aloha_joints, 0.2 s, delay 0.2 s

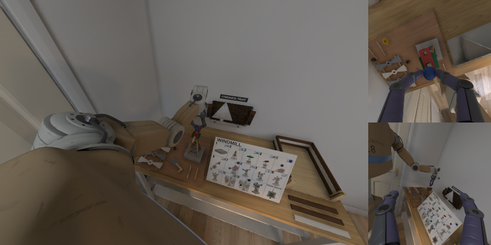R joints 41 57 -15 85 -83 53 104, 383 -261 546, 5 100 -7, 95 -3 30, 126, tips 0 -74 146, 0 74 147. L joints 48 13 3 58 21 -107 67, 504 422 292, 0 0 -100, 17 -99 0, 20, tips 0 19 146, 0 -18 147. Torso joints 696. Base. Head 48 41. Camera 73 61 814, 50 56 -66, 74 -67 0
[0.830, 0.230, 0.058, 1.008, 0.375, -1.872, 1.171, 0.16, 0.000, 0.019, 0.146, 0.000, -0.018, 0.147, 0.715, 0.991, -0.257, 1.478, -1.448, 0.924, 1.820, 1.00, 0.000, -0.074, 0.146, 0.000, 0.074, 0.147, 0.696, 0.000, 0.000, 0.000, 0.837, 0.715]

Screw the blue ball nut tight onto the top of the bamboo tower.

[0.820, 0.220, 0.081, 0.964, 0.371, -1.815, 1.162, 0.04, 0.000, 0.013, 0.144, 0.000, -0.009, 0.143, 0.715, 0.991, -0.257, 1.478, -1.448, 0.924, 1.820, 1.00, 0.000, -0.074, 0.146, 0.000, 0.074, 0.147, 0.696, 0.000, 0.000, 0.000, 0.836, 0.715]
